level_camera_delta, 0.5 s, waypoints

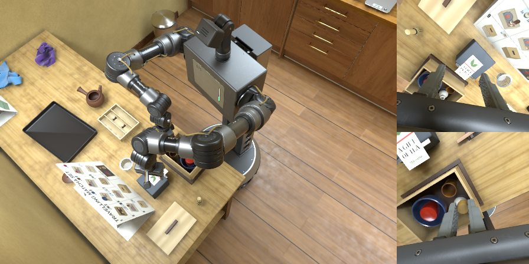R -219 1281 640, -1 100 0, -55 0 84, 19. L -250 1181 411, 0 100 -1, -98 0 18, 61. Base. Camera 1453, -4 88 47, 100 5 0

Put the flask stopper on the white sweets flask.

R557559514500498500497 L500500500500500500499
